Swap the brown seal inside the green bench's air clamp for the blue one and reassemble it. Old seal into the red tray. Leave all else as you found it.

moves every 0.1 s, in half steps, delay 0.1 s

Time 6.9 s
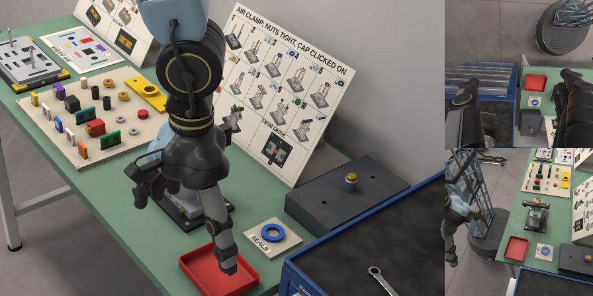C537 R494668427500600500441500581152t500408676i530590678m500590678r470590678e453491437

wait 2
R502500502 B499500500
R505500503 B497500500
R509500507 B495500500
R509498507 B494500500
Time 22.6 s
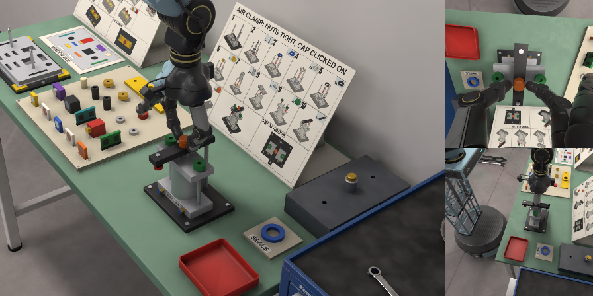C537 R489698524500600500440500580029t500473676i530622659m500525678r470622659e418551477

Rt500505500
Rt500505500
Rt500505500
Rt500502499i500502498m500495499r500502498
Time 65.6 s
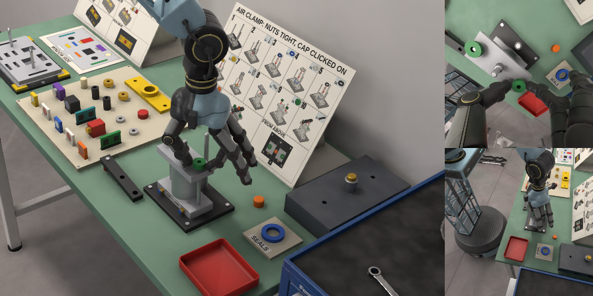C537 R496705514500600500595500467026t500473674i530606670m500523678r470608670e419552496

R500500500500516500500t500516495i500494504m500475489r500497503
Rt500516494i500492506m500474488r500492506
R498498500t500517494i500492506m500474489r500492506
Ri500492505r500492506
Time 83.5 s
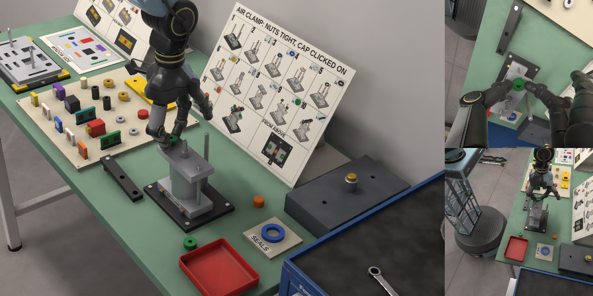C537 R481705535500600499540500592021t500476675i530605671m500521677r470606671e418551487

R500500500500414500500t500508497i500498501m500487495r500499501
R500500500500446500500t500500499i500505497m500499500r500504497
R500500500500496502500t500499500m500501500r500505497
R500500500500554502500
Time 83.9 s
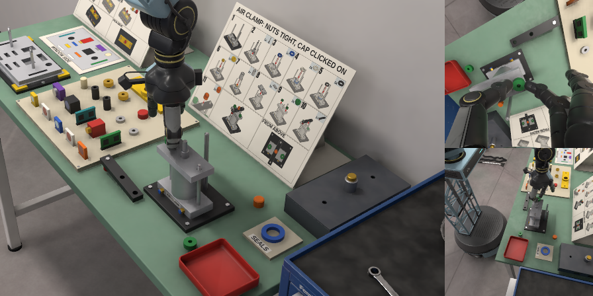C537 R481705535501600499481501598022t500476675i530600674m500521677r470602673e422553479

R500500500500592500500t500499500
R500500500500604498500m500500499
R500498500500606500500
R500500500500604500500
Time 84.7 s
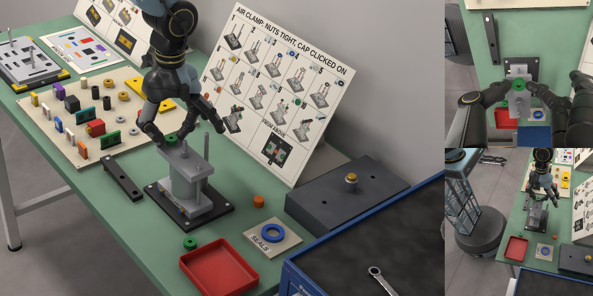C537 R481705535500600500589500545027t500474675i530604671m500524677r470605671e415550494

R500498500500604500500
R500498500500586500500t500502501i500520486m500498501r500520485
R500500500500554500500t500501500m500497499r500519486
R500500500498526500500t500508497i500511493m500486495r500510492
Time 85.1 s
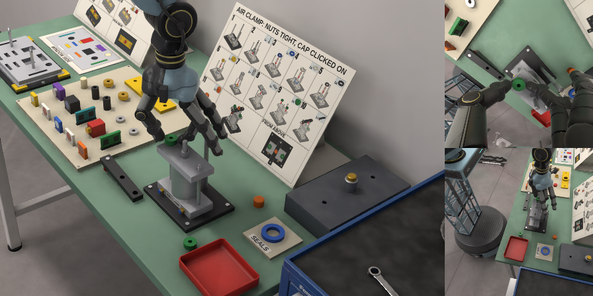C537 R481705535500600500597500475026t500474675i530608669m500523678r470609669e412549502

Rt500515494i500494505m500476490r500494504
Rt500517493i500492506m500474489r500492506
Rt500517494i500492506m500474489r500492506
Ri500492505r500492505
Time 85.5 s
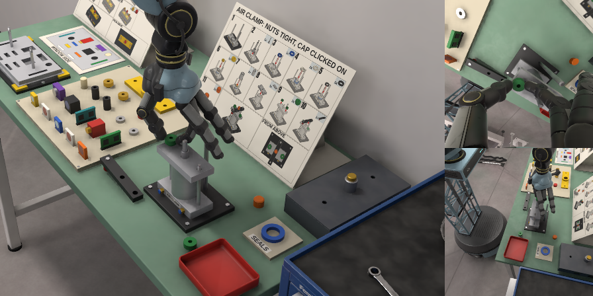C537 R481705535500600500593500464021t500476674i530615665m500521677r470615664e411549504

R498498500500478500500i500492505r500492505
R498498500500438500500i500492505r500492505e510500470
R500500500502408500500i500492505r500492505
R500500500502396500500i500492504r500492504
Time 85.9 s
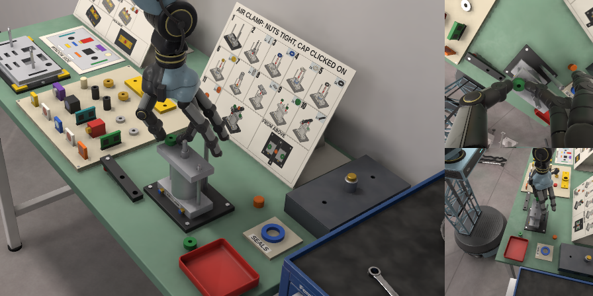C537 R481705535500600499598500483021t500477675i530607670m500521677r470606670e412549501

R500498500500394500500r500492504
R500500500500396500500i500496502r500493503
R500500500500396500500i500495502
R500498500500396500500
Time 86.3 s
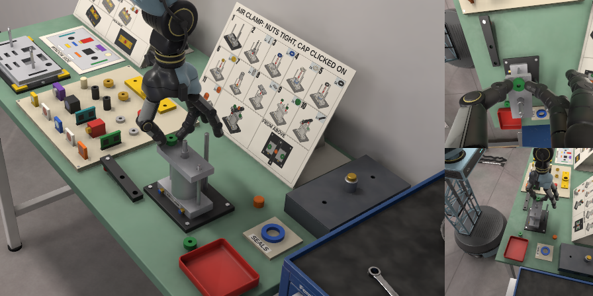C537 R481705535500600500583500555021t500477675i530599675m500521677r470597675e416550493

R500500500500396500500
R500500500500396500500e523514450
R500498500500396500500
R500500500500414502500t500508497m500487495
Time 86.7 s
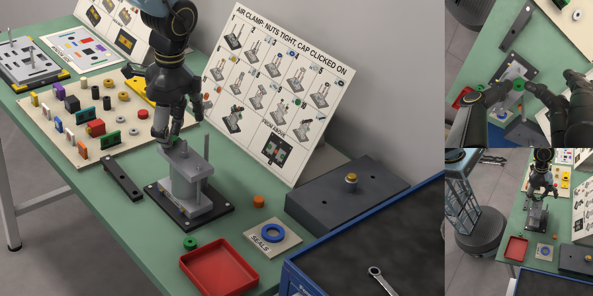C537 R481705535501600500522500597021t500477675i530595676m500521677r470595676e420552484

R500500500500444502500t500499500m500499500
R500500500500496500500m500501500
R500500500500554500500
R500500500500592500500t500499500
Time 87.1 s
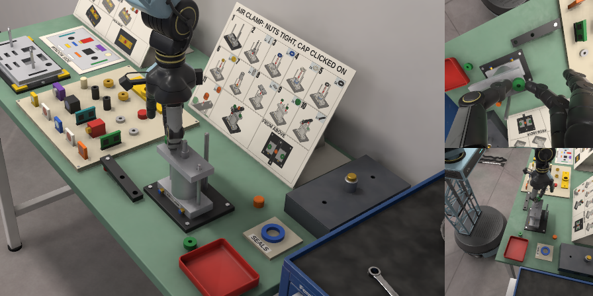C537 R481705535500600500483500599024t500475675i530594676m500522677r470595676e422553479

R500500500500604500500i500502499m500500499r500502499
R498500500500606500500
R500500500500606500500
R500498500500604500500
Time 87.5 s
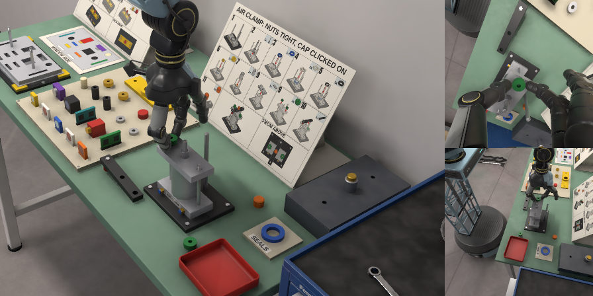C537 R481705535500600500551500586026t500474675i530595676m500523677r470596675e418551488

R500498500500604500500t500501500e483492537
R500500500500604500500
R500500500500604500500m500499501
R500500500498604500500
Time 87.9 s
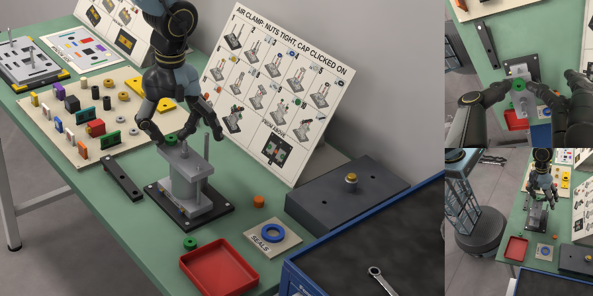C537 R481705535500600500596500527026t500474675i530596675m500524677r470597675e415549496

R500500500498586500500t500498501i500529481r500528482
R500500500500554500500t500501500i500528482m500497499
R500500498500504498500t500509497i500517489m500486495r500517489
R498498498500446500500t500516494i500495503m500476490r500495503
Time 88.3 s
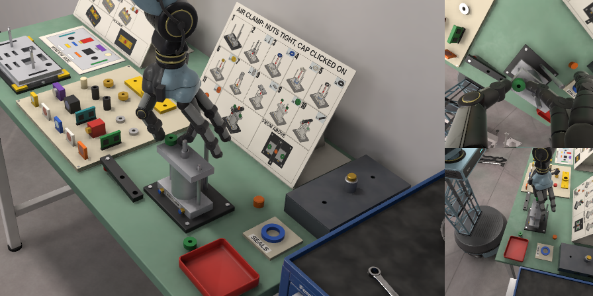C537 R481705535500600500595500467026t500473676i530617663m500523678r470617663e412549503

R498500500500408500500t500518493i500492506m500475489r500492506e517504459
R500498500500396500500t500517494i500492506m500473489r500492506
R500498500500394500500i500492505m500474489r500492505
R500498500500394500500i500492505r500492505
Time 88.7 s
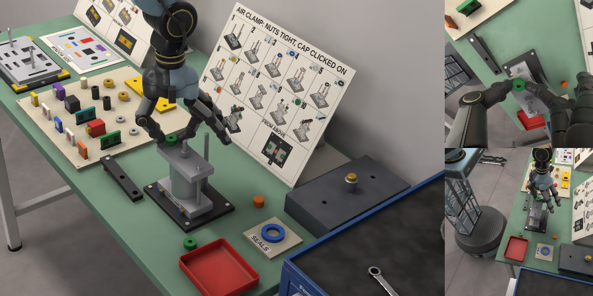C537 R481705535500600500598500520021t500477675i530613666m500521677r470613665e414549497

R500498500500396500500i500492505r500492505
R500498500500396500500i500492505r500492504
R500498500500396502500i500492505r500492504
R500498500500396502500i500492504r500493504e523512450
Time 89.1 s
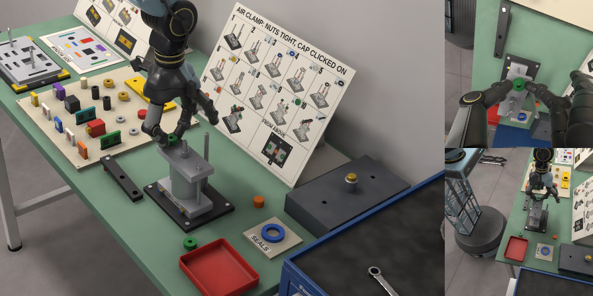C537 R481705535501600499557500582021t500476675i530604672m500521677r470604671e417551489

R500498500500396500500
R500498500502414500500t500508497i500499500m500487495r500499500
R500498500500446500500t500500499i500504498m500499500r500503498
R500500500500496500500t500499500m500501500
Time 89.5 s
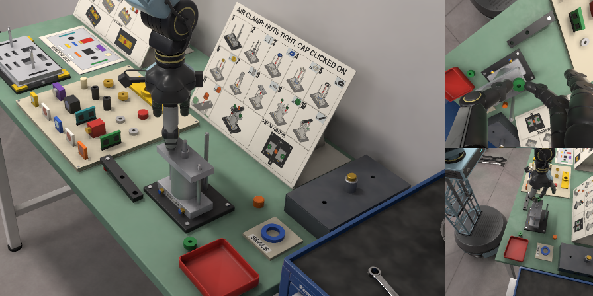C537 R481705535500600500489500599021t500476675i530596676m500521677r470597675e422553480

R500500500500554500500
R500500500500592500500
R500498500500604500500
R498500500500606500500
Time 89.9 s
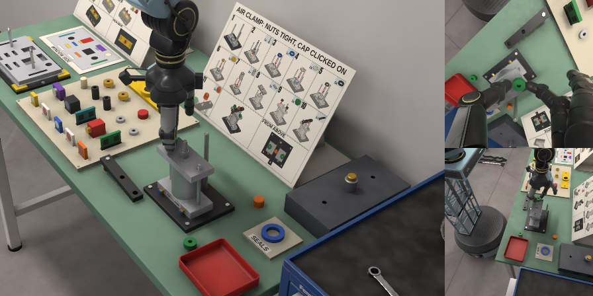C537 R481705535500600500515500599025t500475675i530600674m500523677r470601673e420552484

R498500500500604500500e483492537
R500500500500604500500
R500498500500604500500
R500500500500604500500
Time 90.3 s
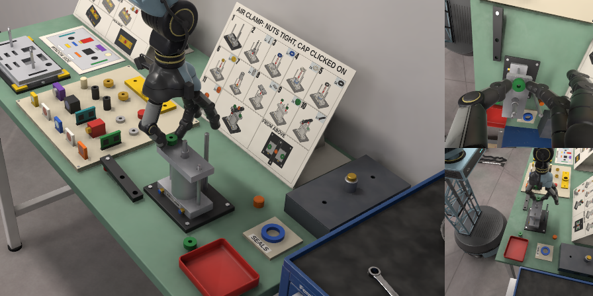C537 R481705535500600500579500561025t500474675i530601674m500523677r470601673e416550492

R500500500500604500500
R500500500500604500500m500498499
R500498500500586500500t500505499i500522485m500492498r500522486
R500500502500554500500t500512496i500516490m500482494r500515491
